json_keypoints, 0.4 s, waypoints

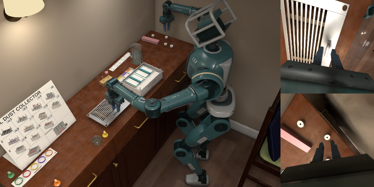R 348 -665 86, 0 -1 -100, -81 -58 0, 22. L 566 226 52, 0 0 -100, -90 44 0, 25. Base. Camera 169 1394 1359, 15 -70 -70, -99 -17 -4
{"right": {"points": [348.3, -663.8, 205.5, 365.5, -652.4, 85.4, 331.4, -676.6, 85.6]}, "left": {"points": [566.2, 226.4, 171.7, 546.1, 236.2, 51.6, 586.4, 216.5, 51.7]}, "base": [0.0, 0.0, 0.000]}

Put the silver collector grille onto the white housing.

{"right": {"points": [348.4, -663.6, 205.6, 365.6, -652.2, 85.5, 331.5, -676.4, 85.6]}, "left": {"points": [566.1, 226.4, 157.2, 546.0, 236.3, 37.2, 586.2, 216.6, 37.2]}}
